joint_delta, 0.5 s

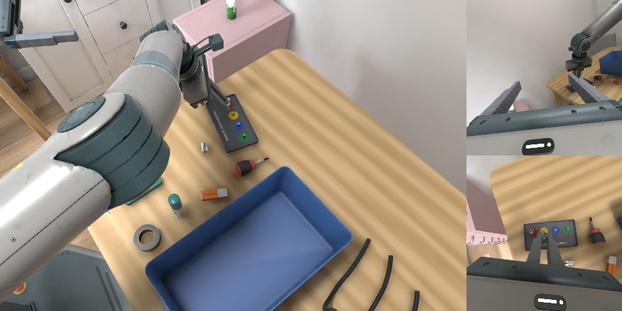R joints 97 -10 -123 62 -95 61 -79, 756 104 65, 41 -9 -91, -38 -92 -8, 13. L joints 5 14 42 139 -111 77 -33, 532 378 260, 93 -37 -7, -37 -91 -17, 128. Torso joints 692. Camera 513 -372 755, 24 43 -87, 85 -52 -2

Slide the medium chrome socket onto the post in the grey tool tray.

R451484516497332547509487 L501501500501500501502500 T499
